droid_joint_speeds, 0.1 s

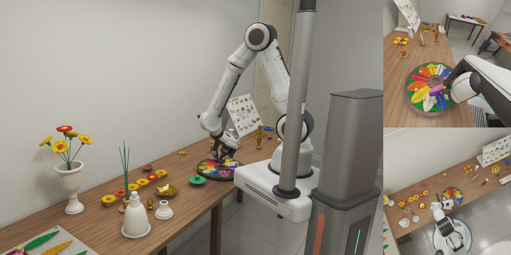R joints -27 20 136 134 -56 15, 487 28 110, 36 -1 -93, -7 -100 -2, 2, tips 21 48 176, 23 79 178, 9 64 89, -14 61 80, -31 59 72. Torso joints 578. Base. Camera -628 860 681, 82 -49 -29, -51 -86 1

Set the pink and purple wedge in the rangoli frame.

[0.34, 0.07, 0.16, -0.05, 0.06, 0.32, 1.00, 0.000, 0.000, 0.000, 0.000, 0.000, 0.000, 0.000, 0.000, 0.000, 0.000, 0.000, 0.000, 0.000, 0.000, 0.000, 0.000, 0.000, 0.000, 0.00]
